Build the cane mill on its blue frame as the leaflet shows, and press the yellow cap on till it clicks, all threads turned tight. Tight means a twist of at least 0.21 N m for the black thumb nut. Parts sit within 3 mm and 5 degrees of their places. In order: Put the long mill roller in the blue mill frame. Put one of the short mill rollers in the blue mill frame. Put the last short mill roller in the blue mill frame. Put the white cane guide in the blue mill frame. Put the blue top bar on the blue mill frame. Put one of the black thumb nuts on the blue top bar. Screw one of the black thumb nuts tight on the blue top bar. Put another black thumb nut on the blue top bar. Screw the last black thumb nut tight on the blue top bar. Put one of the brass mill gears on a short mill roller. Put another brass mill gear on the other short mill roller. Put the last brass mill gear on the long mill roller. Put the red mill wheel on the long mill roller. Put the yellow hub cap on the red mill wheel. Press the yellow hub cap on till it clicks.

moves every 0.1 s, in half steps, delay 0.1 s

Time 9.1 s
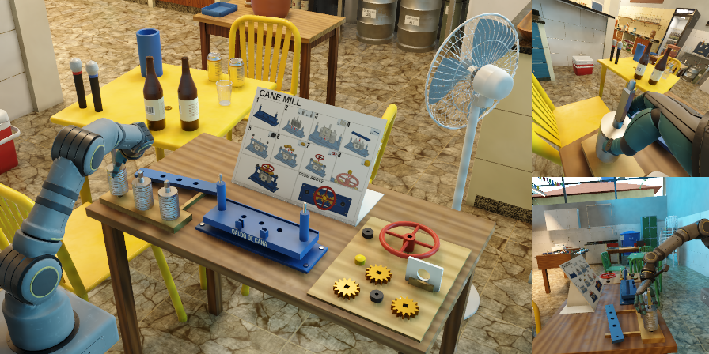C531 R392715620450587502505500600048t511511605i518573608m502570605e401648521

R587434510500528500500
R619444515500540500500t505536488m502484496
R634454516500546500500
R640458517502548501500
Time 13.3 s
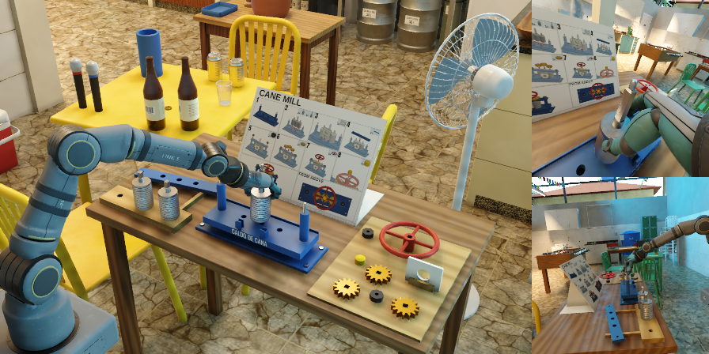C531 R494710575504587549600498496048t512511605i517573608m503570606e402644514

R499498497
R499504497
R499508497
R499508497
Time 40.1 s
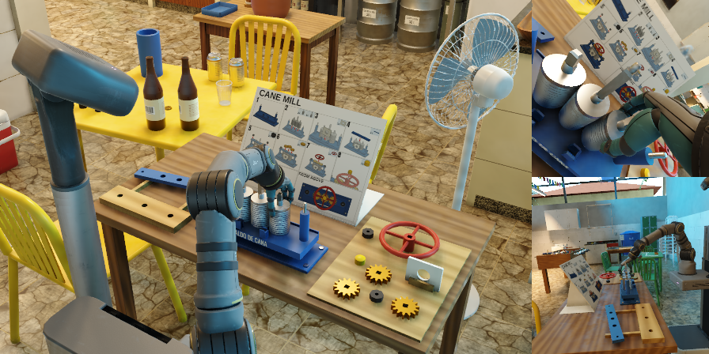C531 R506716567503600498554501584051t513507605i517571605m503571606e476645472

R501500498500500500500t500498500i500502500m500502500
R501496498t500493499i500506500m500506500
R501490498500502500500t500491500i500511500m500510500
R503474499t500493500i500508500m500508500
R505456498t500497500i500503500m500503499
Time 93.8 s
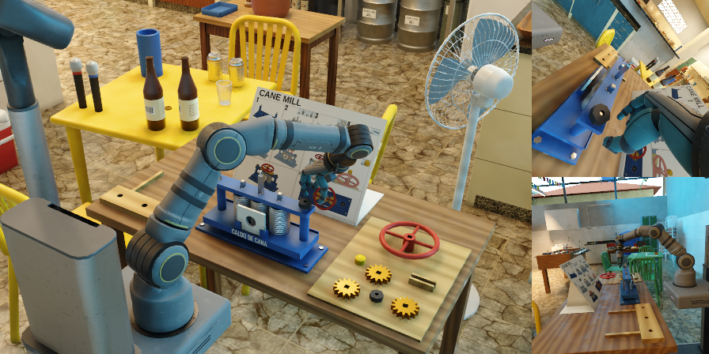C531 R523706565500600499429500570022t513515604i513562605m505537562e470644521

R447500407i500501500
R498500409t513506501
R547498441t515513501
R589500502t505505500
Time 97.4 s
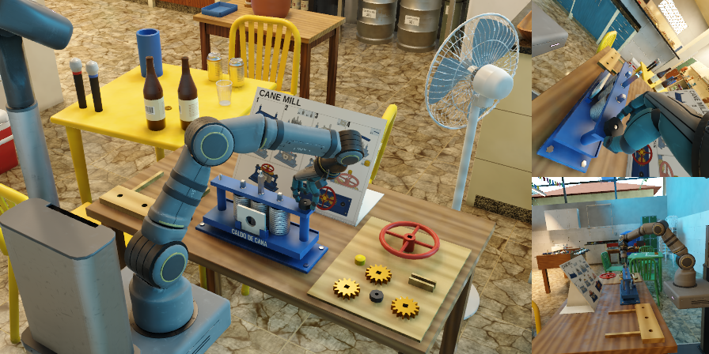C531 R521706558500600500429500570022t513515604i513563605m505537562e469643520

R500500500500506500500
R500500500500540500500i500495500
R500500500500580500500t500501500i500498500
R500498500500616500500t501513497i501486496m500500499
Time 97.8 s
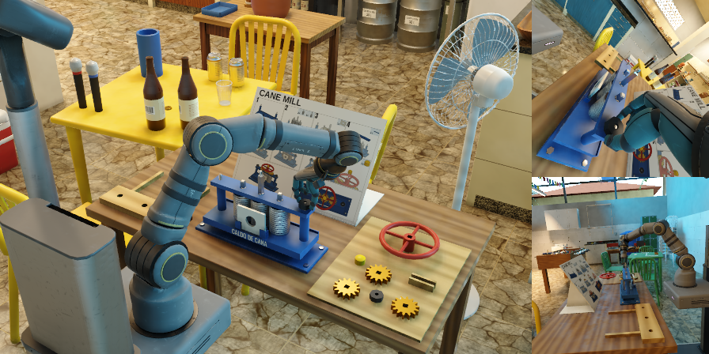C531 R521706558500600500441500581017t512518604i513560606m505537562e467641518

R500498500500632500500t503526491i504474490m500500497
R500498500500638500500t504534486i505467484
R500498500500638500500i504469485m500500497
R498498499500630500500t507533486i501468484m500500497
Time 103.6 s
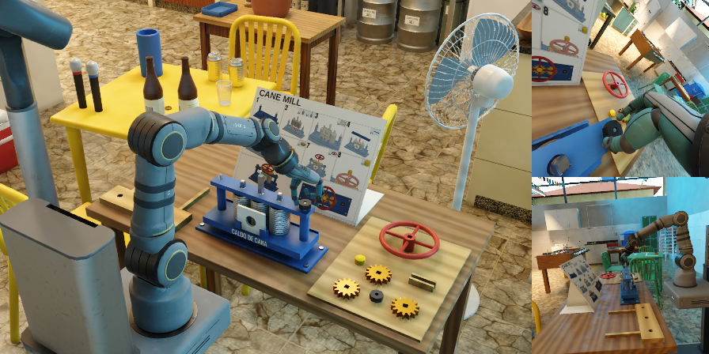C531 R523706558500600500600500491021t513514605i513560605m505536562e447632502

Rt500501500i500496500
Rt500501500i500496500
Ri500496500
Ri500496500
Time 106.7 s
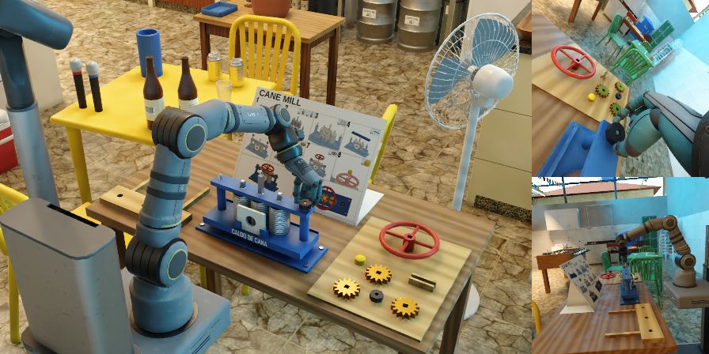C531 R523706558501600501568500427016t496516602i516552605m505537553e455637517

R500490500t511492502i499515500m500500505
R500476500t513490502i498523499m500498506
R504462497t510494501i497515500m500499506
R516460482500498500500t506498501i497506500m500500505
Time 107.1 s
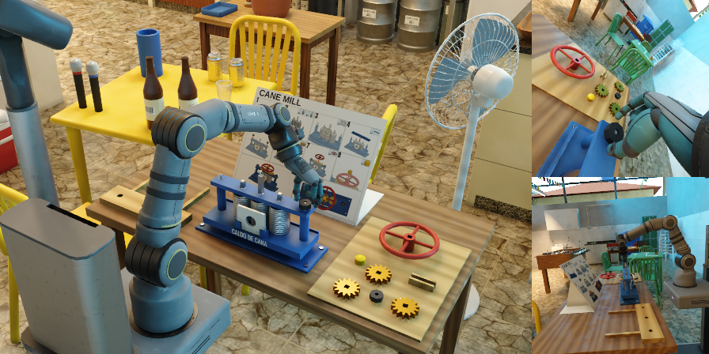C531 R523704558501600501568500427033t507508604i515569605m505536558e455637516

R537466461500494500500t503500500
R560486434500490500500t502501500
R577506414500486500500m500500501
R586524401500482500500t501500500
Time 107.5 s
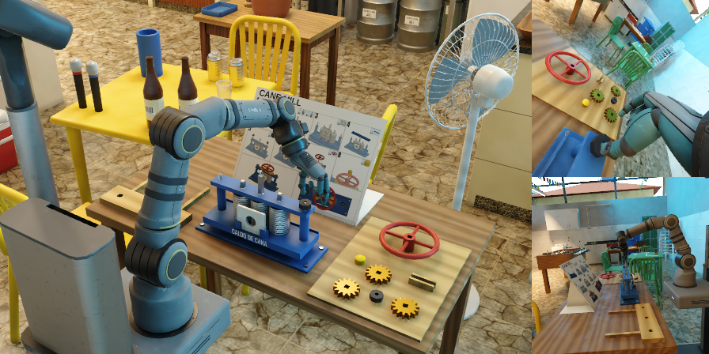C531 R529699551500600501570500429034t512507604i512571605m505537562e455635512

R588538397500482500500
R586554401498482499500
R584566404498484499500
R580578409498484499500
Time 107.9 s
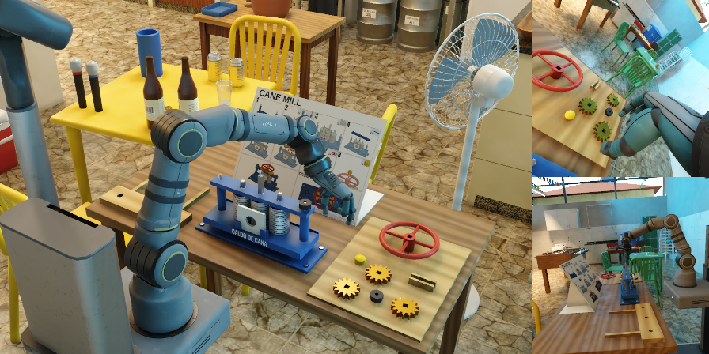C531 R542706535500600500577500436034t512507604i512571605m505537562e458635510

R575584413500484500500
R571588417500486500500
R567590424500486500500
R556586437
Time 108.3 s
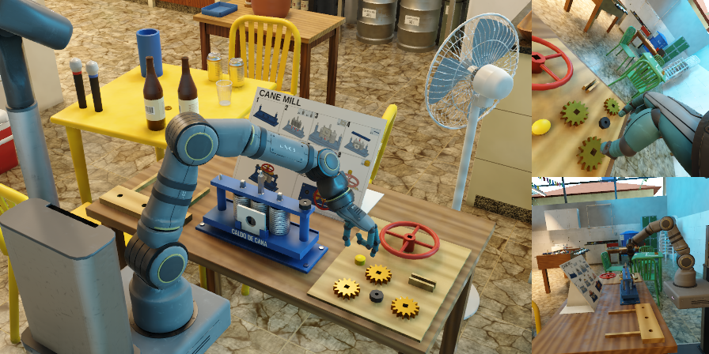C531 R554719521500600500582500443034t512507604i512571605m505537562e465638511

R544578451500492500500
R528564467500494500500
R515550481
R506530492
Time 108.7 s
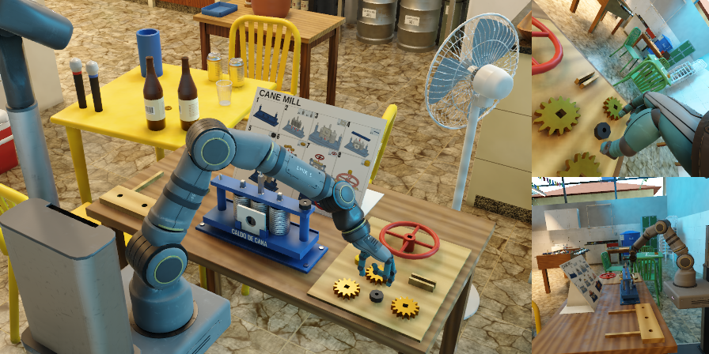C531 R561731514499600500585501447034t512507604i512571605m505537562e472642513

hold
hold
hold
hold
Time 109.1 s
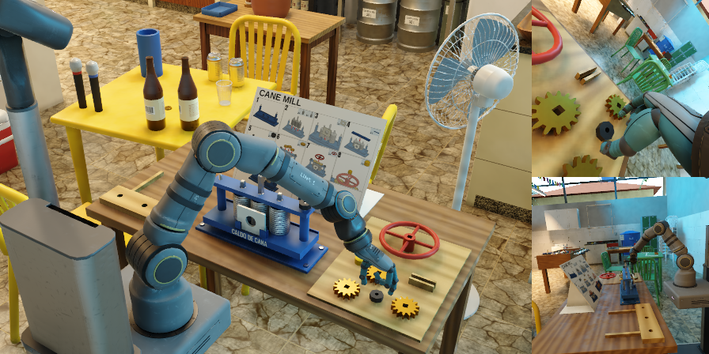C531 R561734513499600500585500447034t512507604i512571605m505537562e473643514

R502514501t500505500i500495500
R504526502501502498500
R504536502t500505500
R502536501t500504500i500495500
R500524500t500504500i500495500
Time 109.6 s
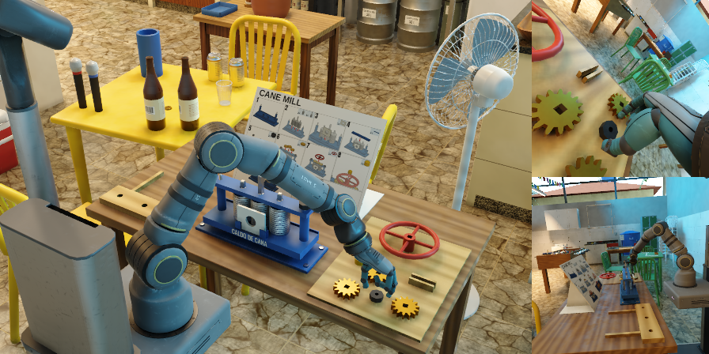C531 R561738513500600500584500446027t512512604i512567605m505537562e475645516

R500514500t500504500i500494500
Rt500504500i500494500
Rt500504500i500494500
Rt500504500i500494500
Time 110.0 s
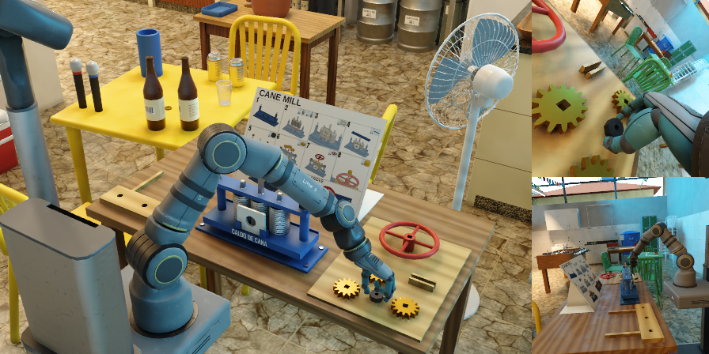C531 R561740513500600500584500446020t513516604i512560605m505537562e476646517

Rt500504500i500494500
Rt501500500i500498500
Rt500504499i501495498m500500499
Rt501509498i502491497m500500497
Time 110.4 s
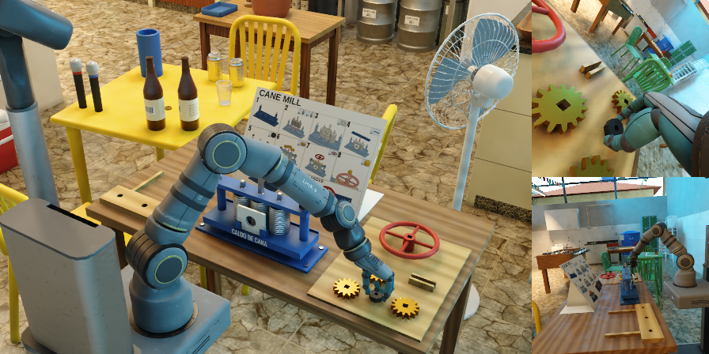C531 R561740513500600500584500446017t513517605i512557606m505537562e476646517

Rt501512498i502489497
Rm500500497
Rm500500497
hold
Rm500500497
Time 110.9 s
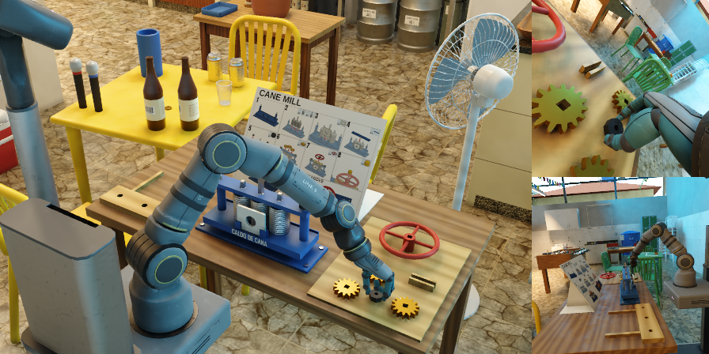C531 R561740513500600500584500446015t513519604i513556605m505537557e476646517

hold
hold
R495480504500496500500m500500498
R488460510500490500500
R475440521500478500500
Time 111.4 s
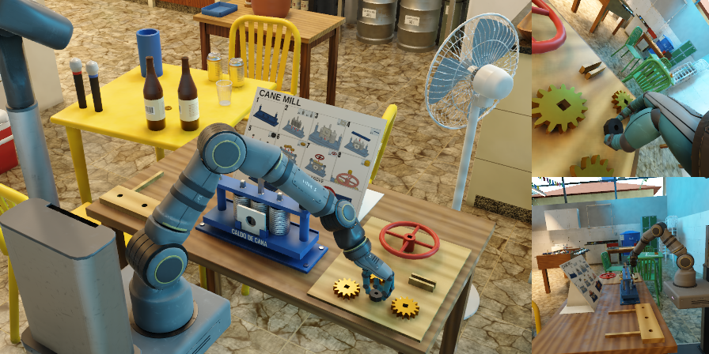C531 R561738514500600500585500448015t513519604i513556605m505537555e474644516

R462428530499468502500m500501498
R453424538497458501500
R448422543498452499500
R444424545500450500500
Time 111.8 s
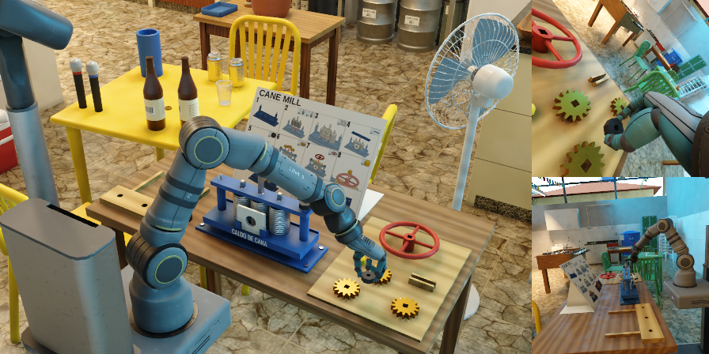C531 R554727519500600500594500466016t513519604i513556605m505538553e465638509

R444426547500448500500
R442428546499448502500
R443428549499448502500
R443428549499448502500
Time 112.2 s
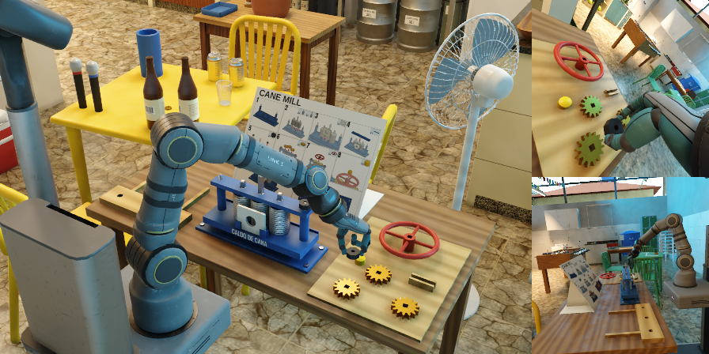C531 R545715526500600499600499493016t513519604i513556605m505538553e453633501

R443428549500448500500
R443430549500448500500
R443430549500448500500
R444434547499448502500
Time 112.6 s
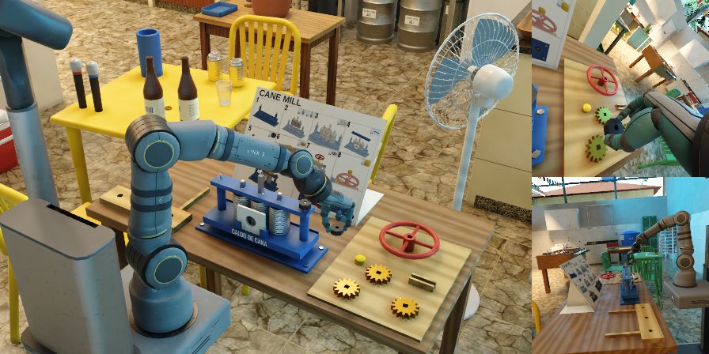C531 R536704534501600499598499521016t513519604i513556605m505538553e444632495

R444438547499448502500
R444442547499448502500
R444446547500448500500
R444450547500448500500
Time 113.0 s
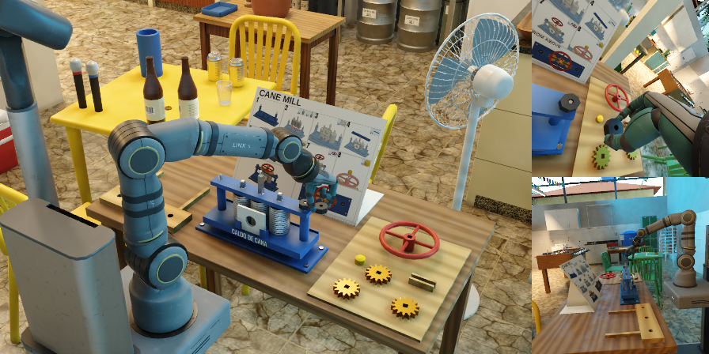C531 R527694542501600499588500548016t513519604i513556605m505538553e438632490

R444456547500448500500
R444462547499448502500
R443466549499446502500
R443470549501448503500
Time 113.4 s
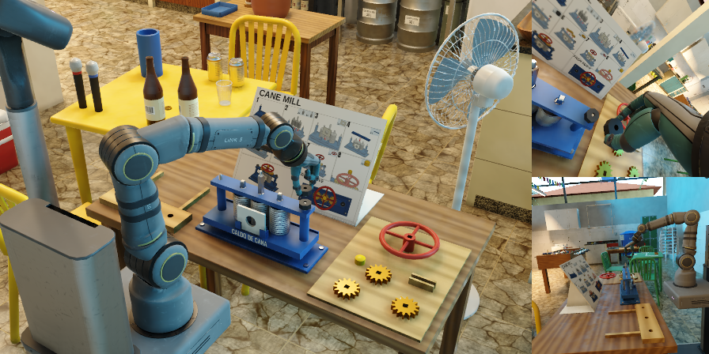C531 R518688549501600499571500570016t513519604i513556605m505538553e437633486

R443474549501448503500
R444478547500448500500
R444482547500448500500
R444488547500448500500
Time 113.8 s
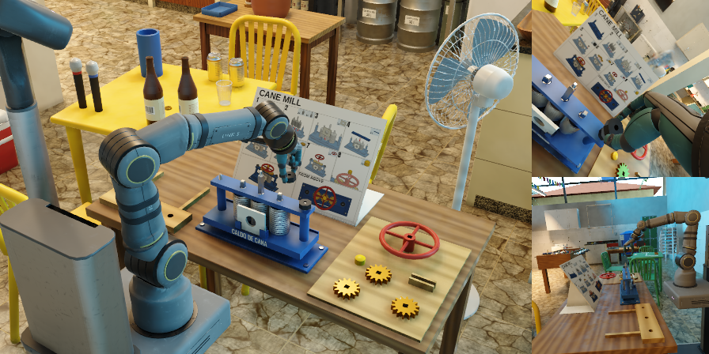C531 R509684557501600499548500588016t513519604i513556605m505538553e438633485

R444494547499448502500
R444498547499448502500
R444502547500448500500
R444508547500448500500
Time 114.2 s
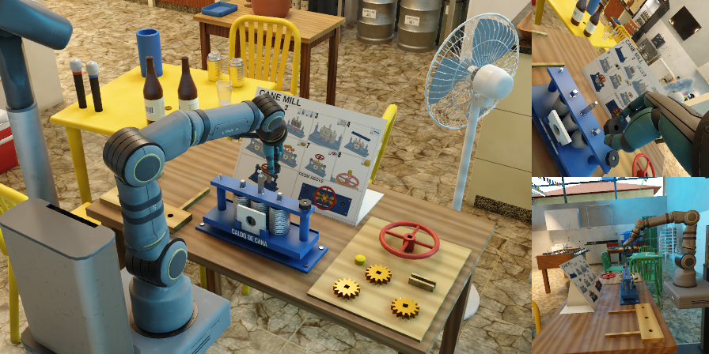C531 R500683564501600499522501598016t513519604i513556605m505538553e440632486

R444512547500448500500
R445516548499448502500
R443520549499448502500
R443522549501448503500
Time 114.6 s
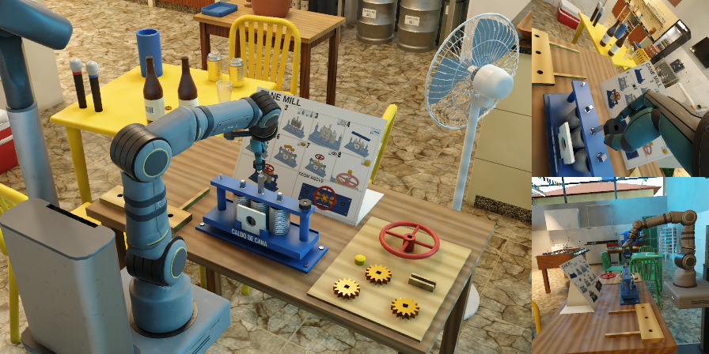C531 R491685572501600499493501600016t513519604i513556605m505538553e443632490

R444524547502448501500
R444524547502448501500
R444524547500448500500
R444524547500448500500
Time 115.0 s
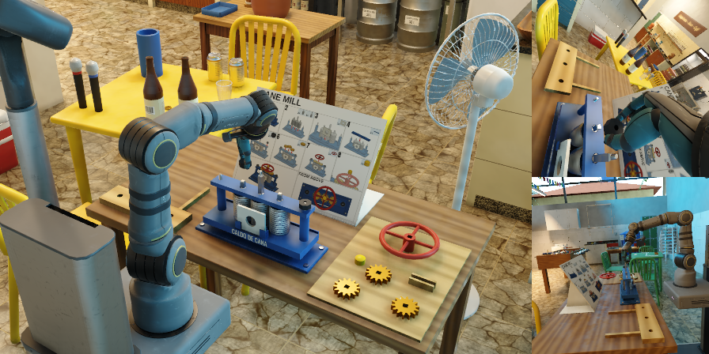C531 R482689580501600500465501594016t513519604i513556605m505538553e445632496

R444524547500450500500
R444526545500450500500
R447528545499452502500
R452532540499456502500
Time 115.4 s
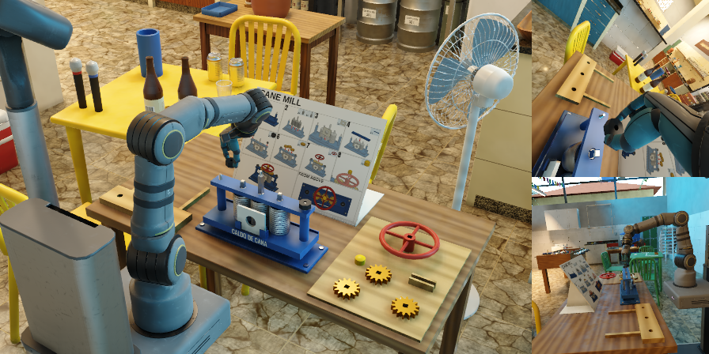C531 R473693587502600499441501581016t513519604i513556605m505538553e447633505

R459534535499462502500
R471536525500474500500
R483534516502482501500
R492524507
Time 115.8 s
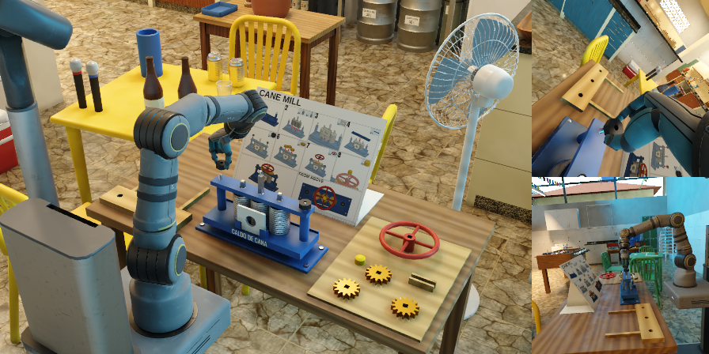C531 R468699592501600499428501569016t513519604i513556605m505538553e448634512

R496514503
R500504500
hold
hold
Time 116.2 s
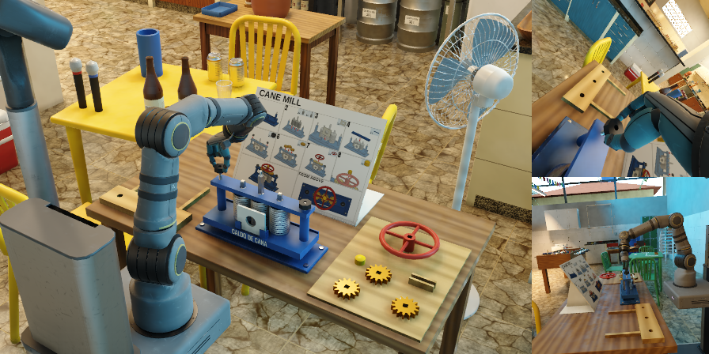C531 R467701592501600500426501568016t513519604i513556605m505538553e448634513

hold
hold
hold
R504498500
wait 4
R500502500498500499500
R498504499
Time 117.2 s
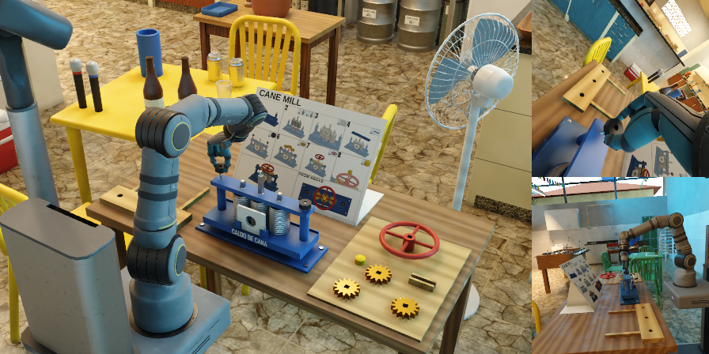C531 R468701592501600500427501568016t513519604i513556605m505538553e448634513

R497508501t502511498
R498512499
R500514500
R502514501
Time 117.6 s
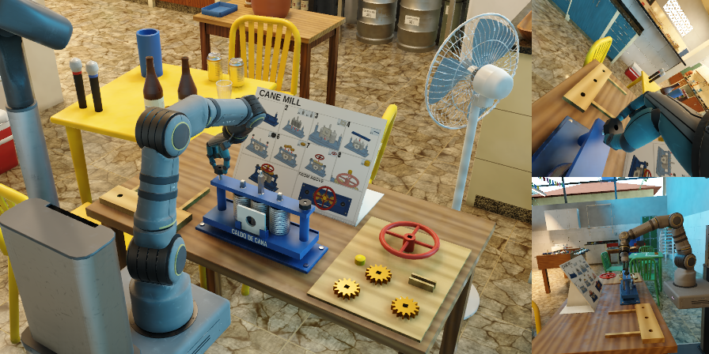C531 R467702592501600499427502568015t514519604i513556605m505538553e448634513

R502514501
R502516501
R501516498
R501514498
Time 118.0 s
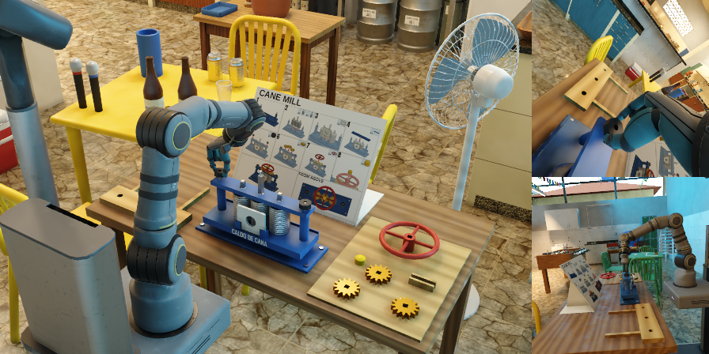C531 R467705593501600499426502568015t514519605i513556605m505538553e448635514

hold
R500498500
R502498501
hold
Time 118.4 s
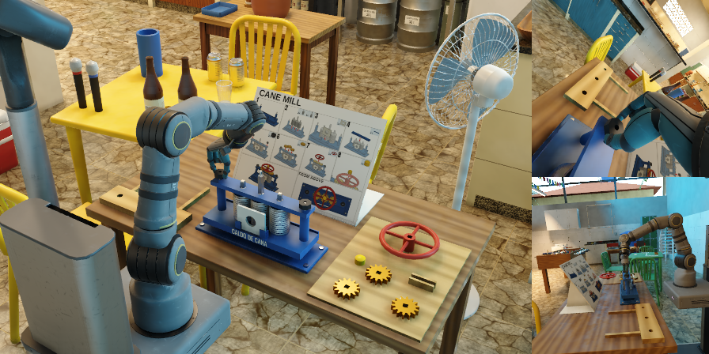C531 R467705593501600499427502568015t514519604i513556605m505538553e448635514

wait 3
Rt500509498i501491498
Rt500504499i500496499
Rt500499500i500501500
Rt500499500i500501500
Rt500498500i500502500
Rt500498500i500502500
Rt500496500i500504500
Rt500497500i500504500m500500501
Rt499500500m500499504
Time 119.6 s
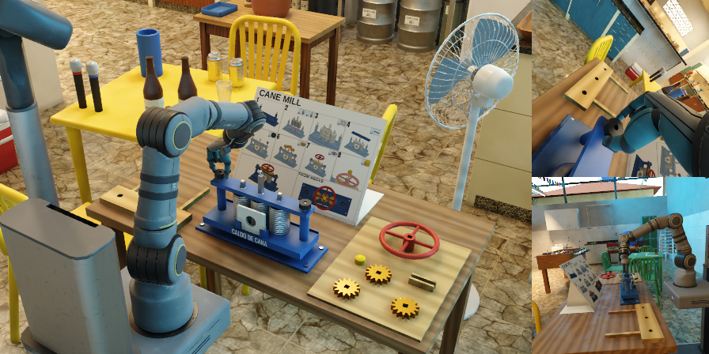C531 R467705593501600499427502568023t514514605i513561605m505538553e448635514

Ri500502500m500500505
R499500497m500500505
R482500475499500502500m500500505
R462500448500500504500m500500504
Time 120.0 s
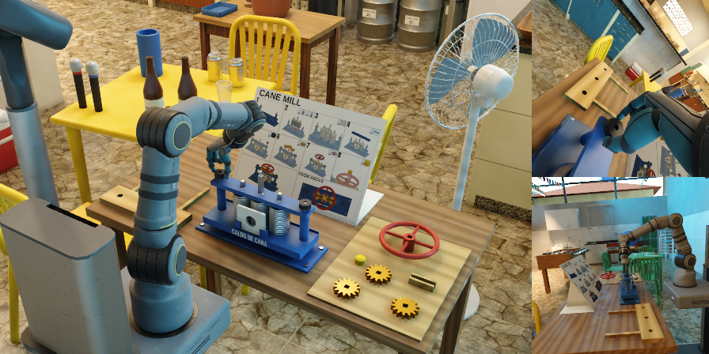C531 R467705592501600499427501568022t513515605i513563605m505537559e448635513

R488500446m500499504
R537500468
R577500520
R585502570
